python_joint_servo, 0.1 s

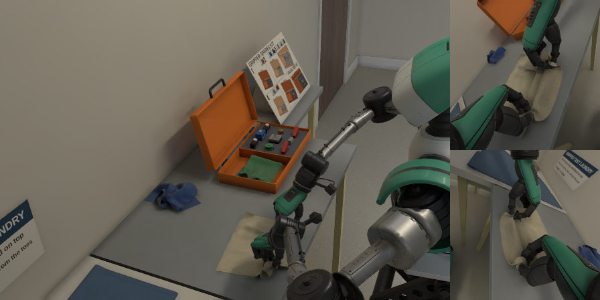R joints 74 47 -93 116 53 -48 26, 415 -36 820, -3 -4 -100, 60 79 -5, 1, tips 16 42 122, 23 57 125, 6 57 124, -10 43 56, -22 41 51. L joints 70 62 -92 124 42 -50 44, 413 120 820, -5 2 -100, -84 55 5, 1, tips 17 -42 122, 23 -59 125, 7 -57 124, -10 -43 56, -22 -42 51. Torso joints 260. Base. Camera 19 1115 1838, 40 -76 -51, -90 -43 -6
right.servo_j([1.285, 0.824, -1.631, 2.031, 0.918, -0.834, 0.449])
right.gripper.move(0.001)
right.move_thumb(0.016, 0.042, 0.122)
right.move_index(0.023, 0.057, 0.125)
right.move_middle(0.006, 0.057, 0.124)
right.move_ring(-0.010, 0.043, 0.056)
right.move_little(-0.022, 0.041, 0.051)
left.servo_j([1.219, 1.074, -1.598, 2.172, 0.735, -0.865, 0.764])
left.gripper.move(0.001)
left.move_thumb(0.017, -0.042, 0.122)
left.move_index(0.023, -0.059, 0.125)
left.move_middle(0.007, -0.057, 0.124)
left.move_ring(-0.010, -0.043, 0.056)
left.move_little(-0.022, -0.042, 0.051)
torso.move(0.260)
base.move(0.000, 0.000, 0.000)

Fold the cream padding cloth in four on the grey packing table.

right.servo_j([1.284, 0.831, -1.632, 2.037, 0.916, -0.833, 0.449])
right.gripper.move(0.020)
right.move_thumb(0.015, 0.026, 0.124)
right.move_index(0.023, 0.070, 0.126)
right.move_middle(0.006, 0.070, 0.125)
right.move_ring(-0.010, 0.041, 0.062)
right.move_little(-0.021, 0.040, 0.056)
left.servo_j([1.215, 1.085, -1.599, 2.181, 0.730, -0.863, 0.765])
left.gripper.move(0.020)
left.move_thumb(0.015, -0.026, 0.124)
left.move_index(0.023, -0.071, 0.125)
left.move_middle(0.007, -0.071, 0.125)
left.move_ring(-0.010, -0.040, 0.062)
left.move_little(-0.021, -0.040, 0.056)
